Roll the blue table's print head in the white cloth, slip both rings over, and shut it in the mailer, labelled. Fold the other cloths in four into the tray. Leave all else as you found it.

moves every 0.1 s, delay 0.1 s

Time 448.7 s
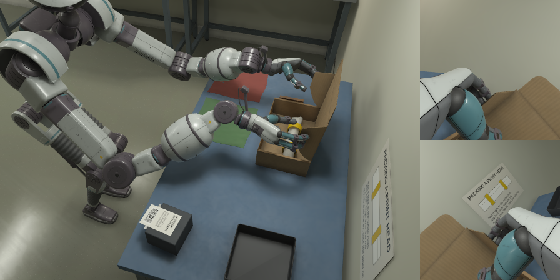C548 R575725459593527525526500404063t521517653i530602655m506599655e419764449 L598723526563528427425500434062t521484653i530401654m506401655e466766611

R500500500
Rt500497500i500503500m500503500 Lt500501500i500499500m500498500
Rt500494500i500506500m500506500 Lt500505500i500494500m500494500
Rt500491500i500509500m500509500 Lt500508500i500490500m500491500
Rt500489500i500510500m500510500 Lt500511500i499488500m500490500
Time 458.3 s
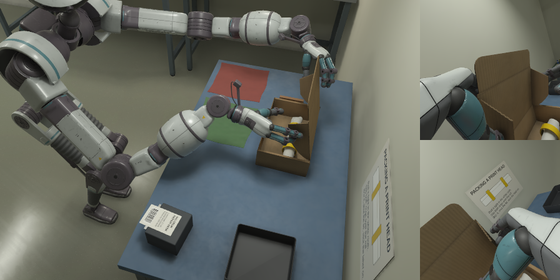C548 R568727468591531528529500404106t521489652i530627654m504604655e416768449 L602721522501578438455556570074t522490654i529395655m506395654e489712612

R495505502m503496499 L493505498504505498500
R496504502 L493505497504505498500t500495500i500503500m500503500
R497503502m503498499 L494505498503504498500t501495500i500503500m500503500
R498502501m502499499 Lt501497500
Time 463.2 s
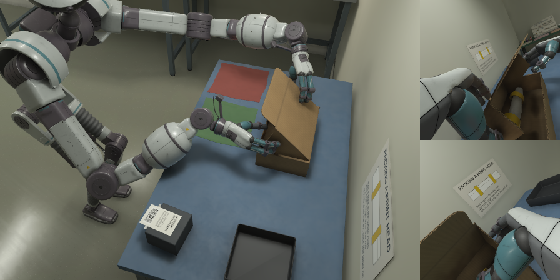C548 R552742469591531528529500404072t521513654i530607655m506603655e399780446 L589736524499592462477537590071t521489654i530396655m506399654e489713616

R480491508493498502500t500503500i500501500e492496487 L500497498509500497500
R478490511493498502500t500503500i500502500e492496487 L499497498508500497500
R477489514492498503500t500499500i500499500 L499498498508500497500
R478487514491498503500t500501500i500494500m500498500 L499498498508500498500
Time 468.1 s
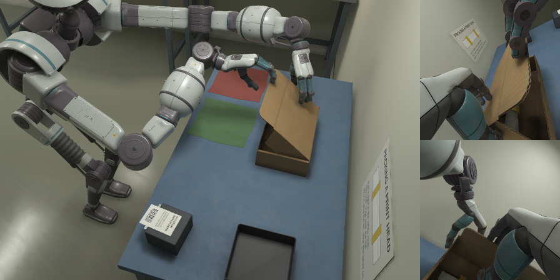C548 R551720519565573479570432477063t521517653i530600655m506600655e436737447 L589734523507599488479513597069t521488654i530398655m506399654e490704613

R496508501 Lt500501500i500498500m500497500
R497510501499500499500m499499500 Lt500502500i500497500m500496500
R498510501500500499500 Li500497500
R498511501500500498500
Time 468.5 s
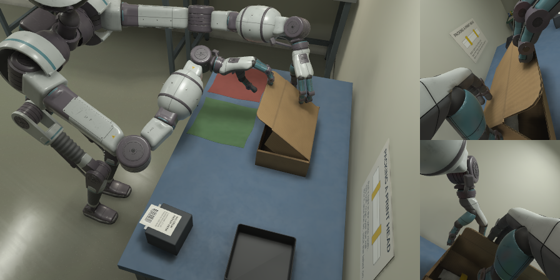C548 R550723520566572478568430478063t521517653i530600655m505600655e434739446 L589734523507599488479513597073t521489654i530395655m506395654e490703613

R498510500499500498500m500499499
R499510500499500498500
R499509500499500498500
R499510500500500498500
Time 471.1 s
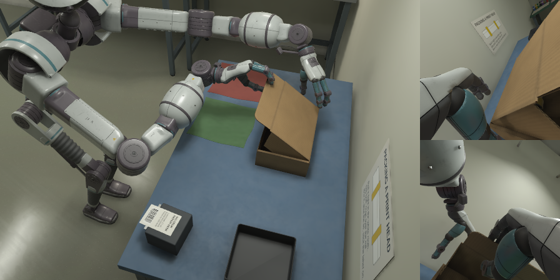C548 R555725523582551473548414484037t522534652i530591654m506592654e433745448 L606742525516596479462526589105t521505654i530379655m506379654e490707608

R503498503499500496500t500502500i500498500m500498500 L510515498498496498500
R503498503498500496500i500498500 L508516497498497498500
R504498503499500495500t500502500i500498500m500498500 L505518496498497499500
R504499502499500495500t500502500i500497500 L502519497
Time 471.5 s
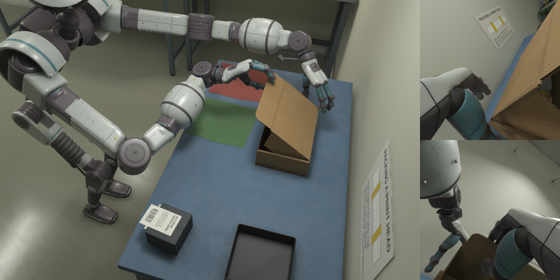C548 R556724524585545472543411486033t522536652i530589654m506590654e433745449 L609748524519595477459529586105t521505654i530379655m506379654e490711606

R504499502499500496500t500502500m500498500 L501519497499498499500
R503498502498500496500t500502500i500498500 L500518498
R503499502498500496500t500502500i500498500m499498500 L499518499
R502499502499500497500t500502500i500498500 L499514499
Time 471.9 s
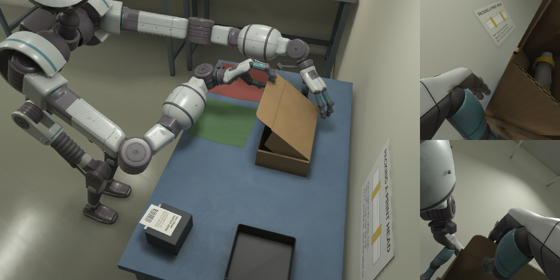C548 R558723525587540471538408488029t522538652i529587654m506588654e433746450 L609755523520595476457530585105t521505654i530379655m506379654e489715606

R502499501499500498500i500498500m500498500e501497500 L499512499
Rt500502500i500498500m500498500e501497499 L500508500
R501499500500500499500i500498500m500498500
R500501500t500502500i500497500m500498500
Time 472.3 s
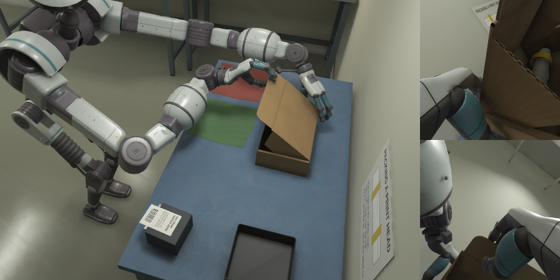C548 R558723525588538471536407488025t522540652i529585654m506586654e434745451 L609759523520595476457530585105t521505654i530379655m506379654e488717605

Ri500497499
Rt499502500i500497499m500498500
Rm500498500
Rt500503499i500497499
Rt500503499m500498499
Rt500503499i500496499
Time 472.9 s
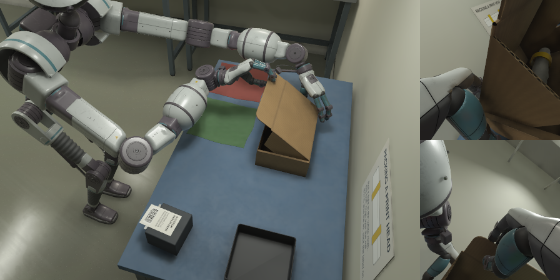C548 R558723525588537471536407488017t522545651i529582653m506582653e434746451 L609759523520595476457530585105t521505654i530379655m506379654e488717605

Ri500497500m500498500
hold
Rt500501500i500498500m500499500
Rt500501500i500497500m500499500
R500500500t500502500
Rm500498500
Ri500497499
Rt500501500m500498500
Rt500501500
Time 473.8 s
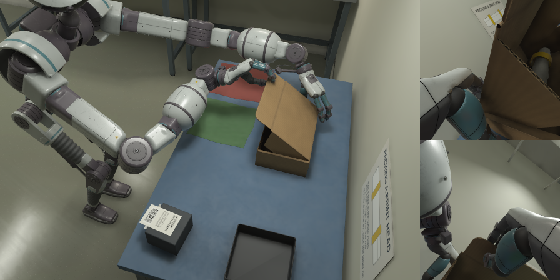C548 R558723525588537471535407488011t522548651i529578653m506579654e434745451 L609759523520595476457530585105t521505654i530379655m506379654e488717605

Rt500501500i500498500
Rt500501500i500497500m500499500
Rt500501500
Rt500502500m500498500
hold
Ri500497500
Rt500501500m500498500
Rt500501500i500497499m500498499
Rt500502500i500497499
Ri500497499
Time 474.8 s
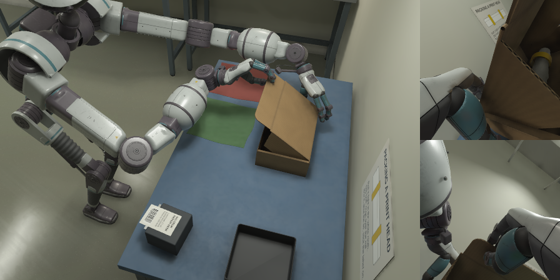C548 R558723525588537471535407488003t523552651i529574653m506575653e434745451 L609759523520595476457530585105t521505654i530379655m506379654e488717605

Rm500499500
hold
Rt500501500
Rm500499500
Ri500498500
Rm500499500
Rt500501500i500497500
Rt500502499i500497499m500498500
hold
Ri500497499
R501500500499500499500
R501499500499500498500
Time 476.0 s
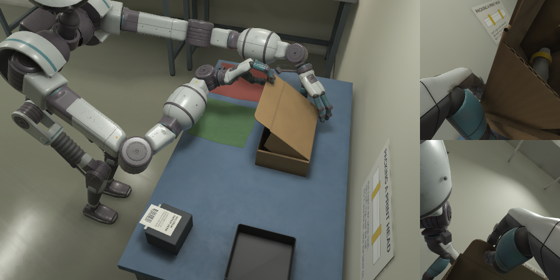C548 R558723525588537471535407488000t523552651i530573653m506573654e434745451 L609759523520595476457530585105t521505654i530379655m506379654e488717605

R502499500499500496500
R502498499499500495500
R502498499498500495500
R502498499498500495500
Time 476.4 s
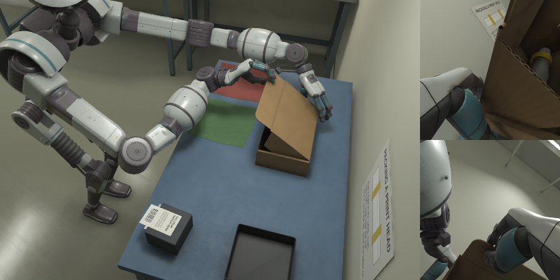C548 R559722525590531470530405490000t523552651i530573653m506573654e433746451 L609759523520595476457530585105t521505654i530379655m506379654e488717605

R502499500498500495500
R502500500498499494500
R502501500498499494500e500499499
R501502500499500495500
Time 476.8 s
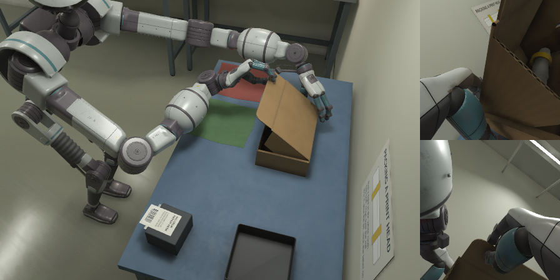C548 R560721524592523470522403493000t522552651i530573654m506573654e433746451 L609759523520595476457530585105t521505654i530379655m506379654e488717605

R501502500499500495500
R501503500498500496500t500502500
R501505500498500496500
R501506500499500497500
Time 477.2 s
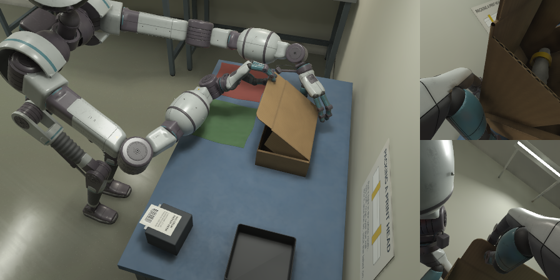C548 R560721524594517469516401495000t522553651i530573654m506574654e433747451 L609759523520595476457530585105t521505654i530379655m506379654e488717605

R501507500m500498499
R502507499500500499500i500496499
R502506499499500499500
R501505499
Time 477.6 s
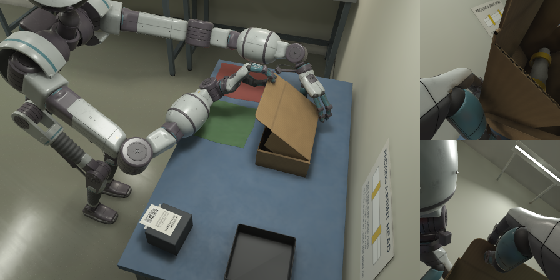C548 R560723525594514469514401496000t522553651i530574654m506574654e433748452 L609759523520595476457530585105t521505654i530379655m506379654e488717605

hold
R501502499
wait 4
Rt501504499i500494498m500497499
Rt502511496i500490496m500495498
Rt502515494i500487496m500494498
hold
hold
Rt499489501i500500499m500500499
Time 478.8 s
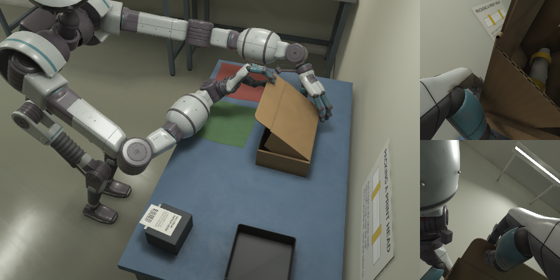C548 R560724525594514469514401496000t523554651i530572654m505573654e433748452 L609759523520595476457530585105t521505654i530379655m506379654e488717605

Rt499486502
Rt500483503
Rt499482502m500500501
Rt498484501i500500501
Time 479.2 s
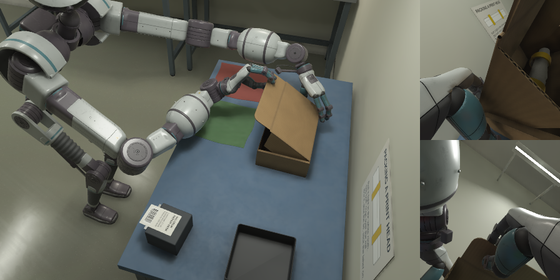C548 R560724524594514469514401496016t522537653i530573653m505573653e433748452 L609759523520595476457530585105t521505654i530379655m506379654e488717605

Rt497486500
Rt497487499i500499500
Rt498492499
Rt499496499
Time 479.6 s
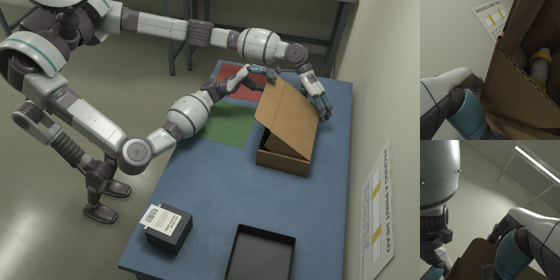C548 R560724524594514469514401496033t519520653i530573654m505573654e433748452 L609759523520595476457530585105t521505654i530379655m506379654e488717605

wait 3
R501499500
R501498500
R502496500
R502494500
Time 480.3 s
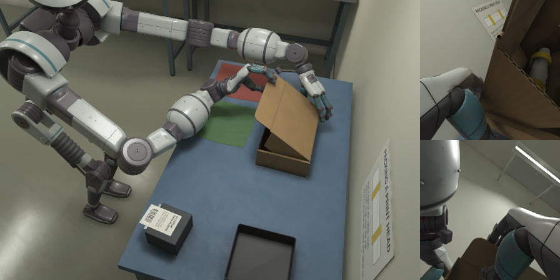C548 R561723524594514469514401496033t519519652i530573654m505573654e433748452 L609759523520595476457530585105t521505654i530379655m506379654e488717605

R503492499e504494500
R503492499e504494500
R503493499e503495501
R503493500e503496501
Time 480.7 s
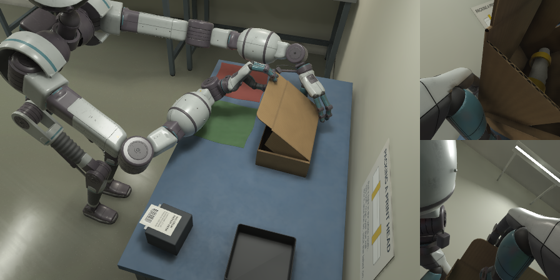C548 R562721524594514469514401496033t519519652i530573654m505573654e434746452 L609759523520595476457530585105t521505654i530379655m506379654e488717605

R502494500
R501496500
hold
hold
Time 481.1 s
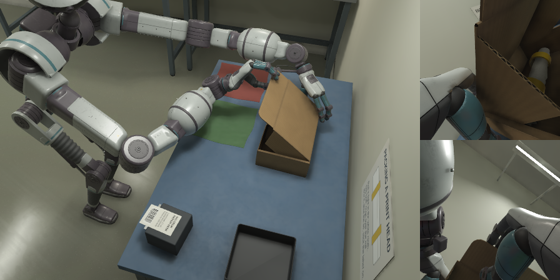C548 R563718524594514469514401496033t519519652i530573654m505573654e435745452 L609759523520595476457530585105t521505654i530379655m506379654e488717605

hold
Ri500490497m501489495
Ri500488495m501489494
Ri500488495m501489494
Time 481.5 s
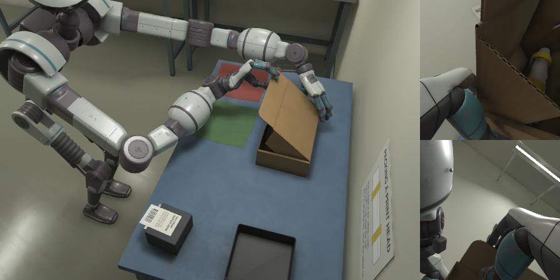C548 R563718524594514469514401496025t519519652i530565651m506565650e435745452 L609759523520595476457530585105t521505654i530379655m506379654e488717605

Ri500489494m501489493
Ri499489494m501490493
Ri499489494m500490493
Ri499490493m500491492
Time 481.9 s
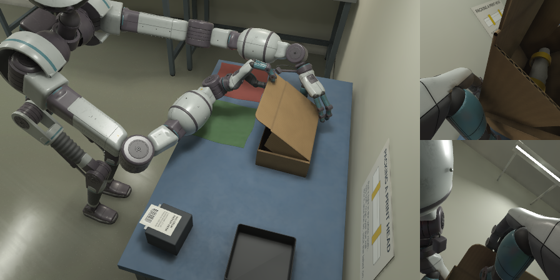C548 R563718524594514469514401496013t519519652i530553644m507553642e435745452 L609759523520595476457530585105t521505654i530379655m506379654e488717605

Ri499491493m500493494
Ri499494495m500495495
Rt500499501
Rt501502501
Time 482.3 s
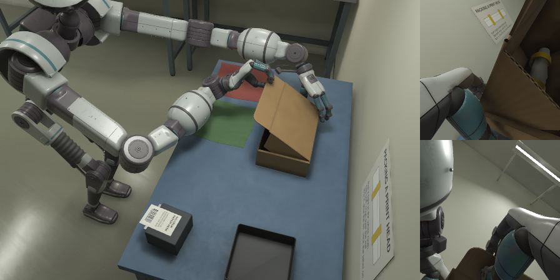C548 R563718524594514469514401496008t518518653i529546639m507547636e435745452 L609759523520595476457530585105t521505654i530379655m506379654e488717605

Rt502505501
Rt503505501
Rt504504501
Rt504502501
hold
R500500500500500499500
hold
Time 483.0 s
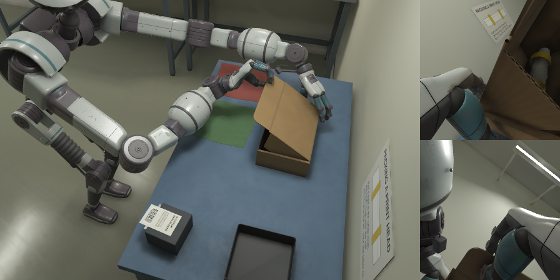C548 R563718524594514469514401496008t521518654i529546639m507547636e435745452 L609759523520595476457530585105t521505654i530379655m506379654e488717605

Rt501495499i500501499m501496494
Rt501491498i500502499m501495494
Rt501491498
Rt500496499
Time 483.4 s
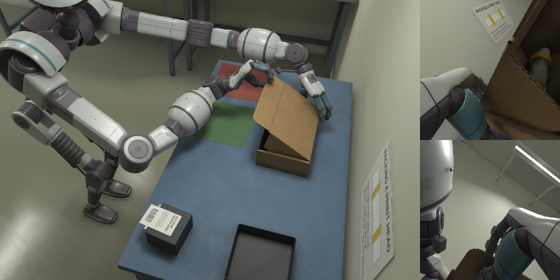C548 R563718524594514469513401496014t522511653i529547638m508544632e435745452 L609759523520595476457530585105t521505654i530379655m506379654e488717605

Rt500506500
Rt500509500
hold
Rt500505501
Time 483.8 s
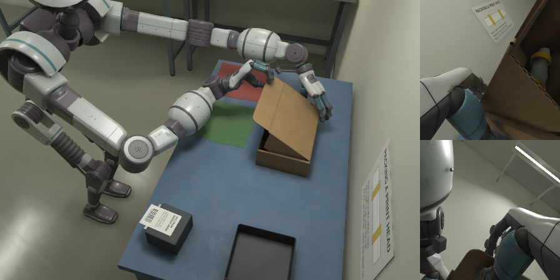C548 R563719524594514469513401496011t522515653i529548638m508544632e434745452 L609759523520595476457530585105t521505654i530379655m506379654e488717605

Rt501509501
hold
Rt500509501
hold
Rt500505501
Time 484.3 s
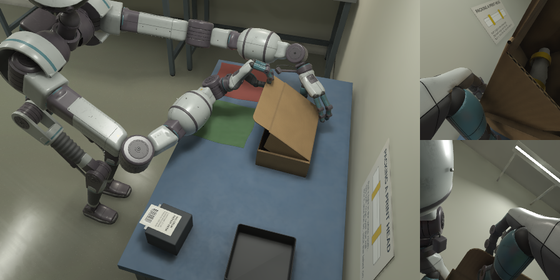C548 R563719524594514469513401496009t522517654i529548638m508545633e434745452 L609759523520595476457530585105t521505654i530379655m506379654e488717605

hold
Rt500499498
Rt499496497
hold
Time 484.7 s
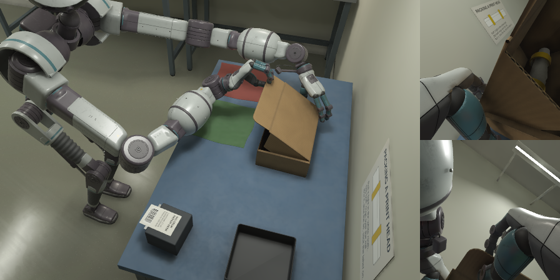C548 R563718524594514469513401496011t522515654i529548638m508544633e434745452 L609759523520595476457530585105t521505654i530379655m506379654e488717605

Rt499499498
Rt500499499
Rt501504500
Rt501506501
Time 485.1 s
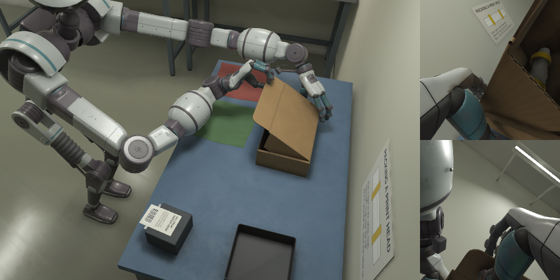C548 R563718524594514469513401496012t521514652i529548638m508543632e435745452 L609759523520595476457530585105t521505654i530379655m506379654e488717605

Rt500507501
Rt502518501
Rt501515502
Rt500513502
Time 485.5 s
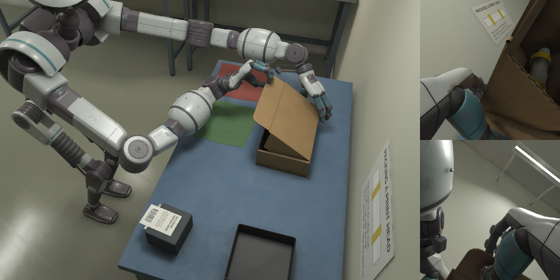C548 R562719524594514469513401496007t522520654i529548638m508546634e434745452 L609759523520595476457530585105t521505654i530379655m506379654e488717605

Rt500509501m500495495
hold
hold
Ri500501499m501494494
hold
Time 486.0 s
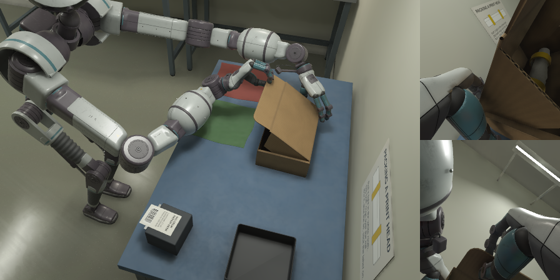C548 R562718524594514469514401496007t521521656i529548638m507547635e434745452 L609759523520595476457530585105t521505654i530379655m506379654e488717606

hold
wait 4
Rt499487497m500499500
Rt501488497
Rt502494497
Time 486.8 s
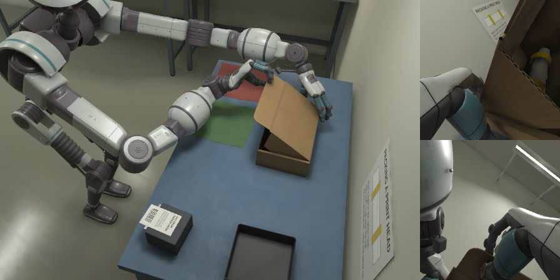C548 R562718524594514469514401496011t521516654i529549637m508547635e434745452 L609759523520595476457530585105t521505654i530379655m506379654e488717605

Rt501499498m500501500
Rt499499499
Rt498496500
Rm500499499
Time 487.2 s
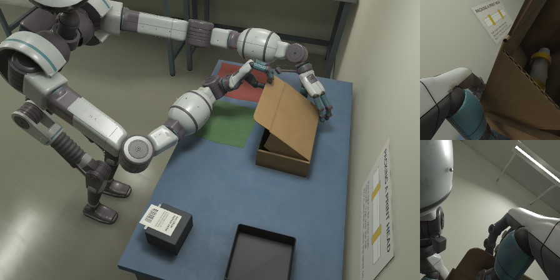C548 R563718524594514469513401496017t522511652i529549637m508548635e434745452 L609759523520595476457530585105t521505654i530379655m506379654e488717605

hold
hold
Ri498496495m500501496
Rm500503497
Rm499503498
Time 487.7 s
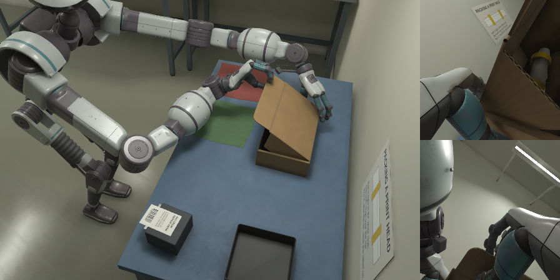C548 R563718524594514469513401496019t521509652i528547634m508549632e435745452 L609759523520595476457530585105t521505654i530379655m506379654e488717605

Ri499496496m500500497
Ri499496495
Ri500495495m501498498
Ri500497497m500498500
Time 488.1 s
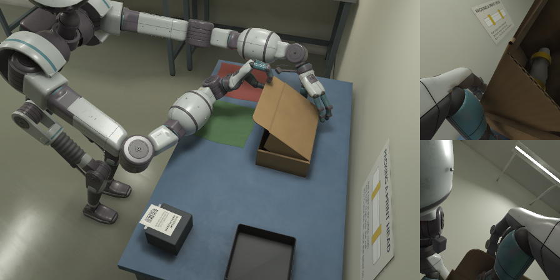C548 R563718524594514469513401496017t521509652i527543630m508549629e435745452 L609759523520595476457530585105t521505654i530379655m506379654e488717605

Ri501499500
Ri501502503
Ri501504506
Ri501506506
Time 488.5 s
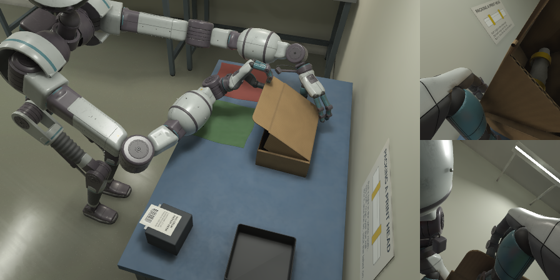C548 R562718524594514469513401496017t521509652i529545633m507548630e434745452 L609759523520595476457530585105t521505654i530379655m506379654e488717605

Ri501505505
Ri501501500
Ri500497497m500500501
R501499499500500499500i500496496
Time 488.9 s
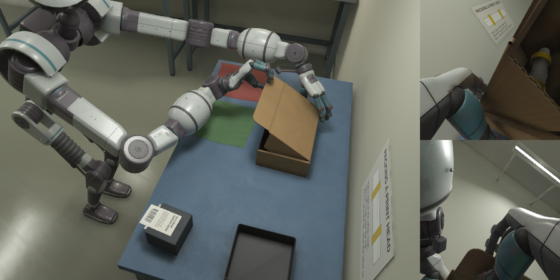C548 R562718524594514469513401496019t521509652i529548636m507548630e435745452 L609759523520595476457530585105t521505654i530379655m506379654e488717605

R502498499500500498500m501500501
R503498498499500497500i500499498m501500500
R503497498499500496500i500499498m500500499
R503497497498500496500i500498498
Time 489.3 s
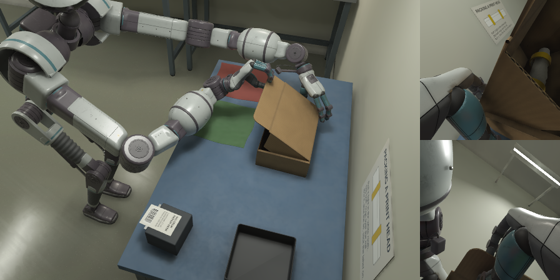C548 R563717523595510469509400497017t521509652i529545632m508548631e435745452 L609759523520595476457530585105t521505654i530379655m506379654e488717605

R503496498499500496500
R503495498499500496500i499499499
R503495499499500496500i499500500
R504495499499500497500t499500500i499501501
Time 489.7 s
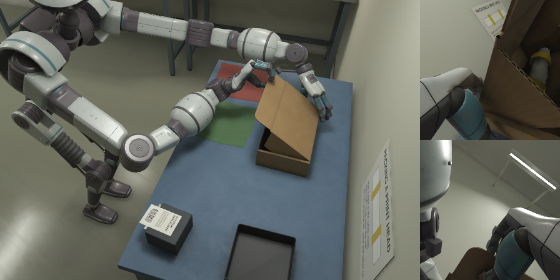C548 R565715522595504469504400499018t521508652i529545632m508548630e435744453 L609759523520595476457530585105t521505654i530379655m506379654e488717605

R503495499499500497500i500501502
R503494498499500497500
R503495498498500496500
R503495499i501499499e503494501
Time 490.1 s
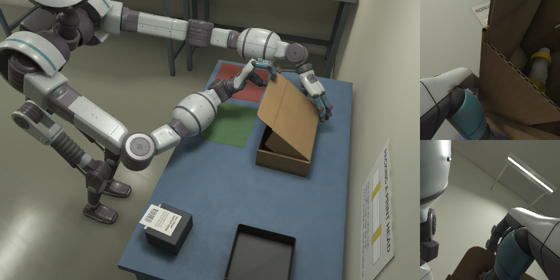C548 R566713522595500469500400500019t520508652i529546634m507548631e436743453 L609759523520595476457530585105t521505654i530379655m506379654e488717606

R503496499499500497500i501497497m500499499e503494501
hold
R501499500
R501499500i499499499
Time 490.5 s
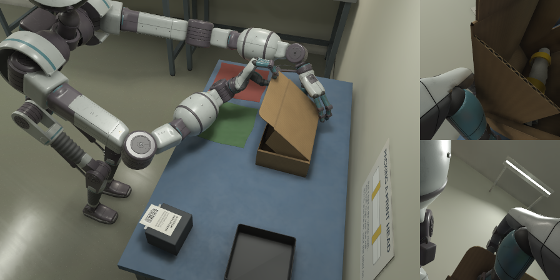C548 R567712522595497469497400501019t520507652i530546634m507548631e437742453 L609759523520595476457530585105t521505654i530379655m506379654e488717605

Ri499498498
Ri499497497m500498498
Ri499496496
Rt501519501i499496495m500497498
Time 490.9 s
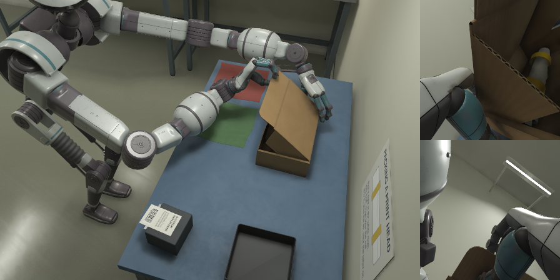C548 R567711522595497469498400501019t520507652i529545633m507548630e437742453 L609759523520595476457530585105t521505654i530379655m506379654e488717605

Rt502523501i500495494m500497497
Ri501495495
hold
R499499500i501494495m501498498
